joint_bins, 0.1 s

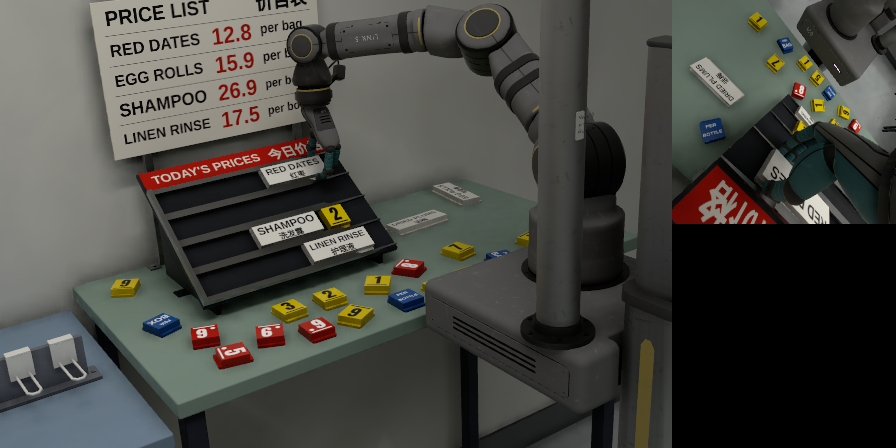R joints 16 53 61 65 139 -86 35, 556 128 157, 55 4 -83, -84 0 -55, 34, tips 13 16 104, 18 63 105, 3 63 106. Torso joints 512. Base. Camera -725 858 574, 81 -48 -34, -53 -85 -7

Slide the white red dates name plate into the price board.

127 128 128 127 128 128 128 63 128 122 130 128 132 129 128 131 129 128 128 128 128
